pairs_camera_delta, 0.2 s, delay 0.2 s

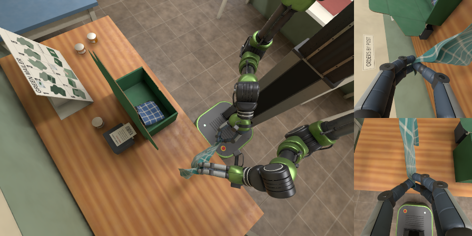R 195 94 731, -53 64 56, -70 -70 15, 0, tips 0 -6 147, 12 7 148, -12 5 147. L 94 184 603, -93 -8 35, 30 39 87, 0, tips 0 7 146, 12 -4 148, -12 -4 148. Base. Camera 934, 12 -32 -94

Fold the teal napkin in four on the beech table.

R: position x=+19 y=-8 z=-7 rotation rx=+7.7 ry=+6.0 rz=+3.7 grip=+1 thumb thumb_x=+0 thumb_y=+13 thumb_z=-6 index index_x=+0 index_y=-11 index_z=-5 middle middle_x=+0 middle_y=-9 middle_z=-4 | L: position x=-5 y=+3 z=+19 rotation rx=-2.8 ry=+7.9 rz=+15.6 grip=+1 thumb thumb_x=+0 thumb_y=-7 thumb_z=-3 index index_x=+0 index_y=+5 index_z=-3 middle middle_x=+0 middle_y=+7 middle_z=-3
